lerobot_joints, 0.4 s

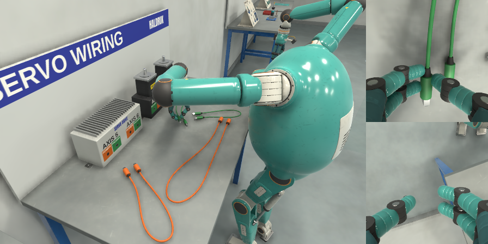R joints 51 131 -50 124 119 -71 -77, 266 -467 196, 1 1 -100, 0 100 1, 27, tips 0 -22 145, 12 21 147, -12 21 147. L joints 78 63 -72 108 85 -85 115, 433 221 47, -2 6 -100, -60 -80 -4, 8, tips 0 13 144, 12 -10 146, -12 -13 146. Torso joints 480. Base. Camera -251 947 699, 55 -61 -57, -74 -67 0
{"right_j1.pos": 51.2, "right_j2.pos": 130.8, "right_j3.pos": -50.5, "right_j4.pos": 123.6, "right_j5.pos": 119.1, "right_j6.pos": -71.5, "right_j7.pos": -77.4, "right_grip.pos": 21, "right_thumb_x.pos": 0.0, "right_thumb_y.pos": -22.5, "right_thumb_z.pos": 145.4, "right_index_x.pos": 11.5, "right_index_y.pos": 21.2, "right_index_z.pos": 146.6, "right_middle_x.pos": -11.5, "right_middle_y.pos": 21.2, "right_middle_z.pos": 146.6, "left_j1.pos": 78.0, "left_j2.pos": 63.0, "left_j3.pos": -72.1, "left_j4.pos": 108.0, "left_j5.pos": 84.9, "left_j6.pos": -85.5, "left_j7.pos": 114.9, "left_grip.pos": 6, "left_thumb_x.pos": 0.0, "left_thumb_y.pos": 13.0, "left_thumb_z.pos": 143.9, "left_index_x.pos": 11.5, "left_index_y.pos": -10.3, "left_index_z.pos": 145.8, "left_middle_x.pos": -11.5, "left_middle_y.pos": -13.5, "left_middle_z.pos": 145.8, "t1.pos": 480.4, "forward.pos": 0.0, "left.pos": 0.0, "turn_left.pos": 0.0}

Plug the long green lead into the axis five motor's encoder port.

{"right_j1.pos": 51.2, "right_j2.pos": 130.7, "right_j3.pos": -50.5, "right_j4.pos": 123.6, "right_j5.pos": 119.0, "right_j6.pos": -71.5, "right_j7.pos": -77.4, "right_grip.pos": 21, "right_thumb_x.pos": 0.0, "right_thumb_y.pos": -22.4, "right_thumb_z.pos": 145.4, "right_index_x.pos": 11.5, "right_index_y.pos": 21.2, "right_index_z.pos": 146.9, "right_middle_x.pos": -11.5, "right_middle_y.pos": 21.2, "right_middle_z.pos": 146.9, "left_j1.pos": 79.2, "left_j2.pos": 63.6, "left_j3.pos": -71.1, "left_j4.pos": 108.4, "left_j5.pos": 86.6, "left_j6.pos": -87.0, "left_j7.pos": 114.8, "left_grip.pos": 0, "left_thumb_x.pos": 0.0, "left_thumb_y.pos": -6.3, "left_thumb_z.pos": 134.6, "left_index_x.pos": 11.5, "left_index_y.pos": 4.3, "left_index_z.pos": 139.2, "left_middle_x.pos": -11.5, "left_middle_y.pos": 1.9, "left_middle_z.pos": 139.3, "t1.pos": 480.4, "forward.pos": -0.1, "left.pos": 0.0, "turn_left.pos": 0.0}
